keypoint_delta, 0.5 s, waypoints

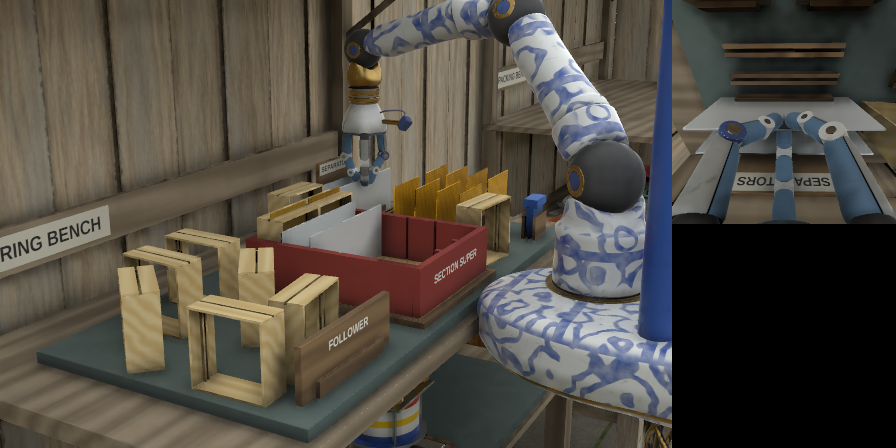R 51 401 1762, 0 100 1, -88 1 -48, 6, tips 0 -11 147, 9 5 147, -10 6 148. Base. Camera 1373, 0 27 96, 100 1 0

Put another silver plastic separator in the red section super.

R500500500516501509484501491t500523485i471484477m531482475 B500500500
